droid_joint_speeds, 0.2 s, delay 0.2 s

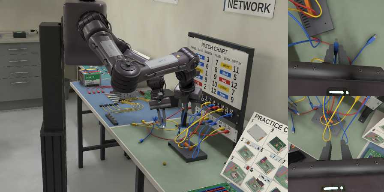R joints 32 61 -33 106 -74 -14 65, 492 -249 283, 27 33 -91, 77 -64 0, 23. L joints 41 31 -71 88 -54 -32 22, 447 32 112, 15 -30 -94, -97 15 -20, 11. Torso joints 926. Base. Camera 15 -1594 805, 19 93 -31, 98 -18 4

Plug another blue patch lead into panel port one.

[0.00, 0.00, 0.00, 0.00, 0.00, 0.00, 0.00, 0.79, -0.09, 0.11, 0.26, 0.01, -0.26, 0.36, 0.44, 1.00, 0.000, 0.000, 0.000, 0.00]
